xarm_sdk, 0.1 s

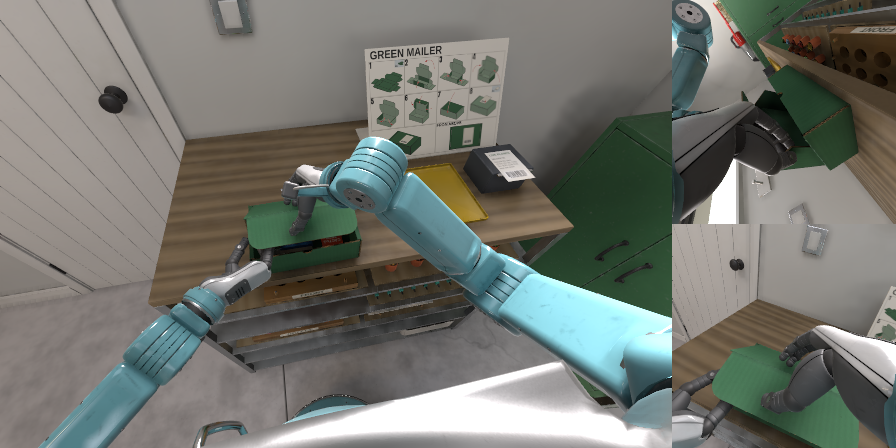R 455 1 161, -1 47 -88, 100 -1 -1, 58, tips 16 10 124, 21 83 125, 4 83 125. L 447 93 104, 98 0 -18, 0 100 -1, 3, tips 15 -38 123, 21 -55 125, 5 -56 124. Base. Camera 125 -15 545, 60 -12 -79, -20 -98 0
right.set_servo_cartesian([454.9, 1.2, 161.0, -179.2, -28.1, 89.2])
right.set_gripper_position(512)
right.move_thumb(15.5, 10.1, 124.2)
right.move_index(21.0, 82.7, 125.4)
right.move_middle(4.1, 83.1, 125.1)
left.set_servo_cartesian([446.9, 92.5, 103.7, -177.8, 79.9, -177.7])
left.set_gripper_position(29)
left.move_thumb(14.9, -37.6, 123.0)
left.move_index(21.1, -55.5, 125.4)
left.move_middle(4.6, -56.3, 123.5)
base.move(0.0, 0.0, 0.0)

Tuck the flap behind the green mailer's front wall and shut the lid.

right.set_servo_cartesian([454.9, 1.4, 161.1, -179.2, -28.1, 89.2])
right.set_gripper_position(503)
right.move_thumb(15.4, 10.4, 124.2)
right.move_index(21.0, 82.5, 125.4)
right.move_middle(4.1, 82.6, 125.0)
left.set_servo_cartesian([424.8, 111.4, 105.4, -170.3, 75.2, -168.9])
left.set_gripper_position(145)
left.move_thumb(14.9, -29.6, 123.0)
left.move_index(21.1, -65.5, 124.4)
left.move_middle(4.6, -65.3, 123.5)
base.move(-0.1, 0.0, 0.0)
